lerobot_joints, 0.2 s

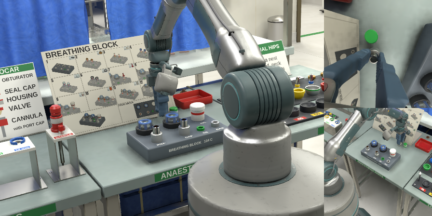R joints 1 53 77 0 52 -87, 684 -12 38, -4 0 -100, -100 6 4, 20. Torso joints 161. Base. Camera -941 559 673, 89 -31 -34, -35 -93 -6
{"j1.pos": 1.1, "j2.pos": 52.9, "j3.pos": 77.2, "j4.pos": 0.1, "j5.pos": 51.9, "j6.pos": -87.4, "grip.pos": 22, "t1.pos": 160.6, "forward.pos": 0.0, "left.pos": 0.0, "turn_left.pos": 0.0}

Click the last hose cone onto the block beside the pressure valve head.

{"j1.pos": 1.1, "j2.pos": 51.8, "j3.pos": 77.4, "j4.pos": 0.1, "j5.pos": 52.8, "j6.pos": -86.9, "grip.pos": 0, "t1.pos": 160.6, "forward.pos": -0.1, "left.pos": 0.0, "turn_left.pos": 0.0}
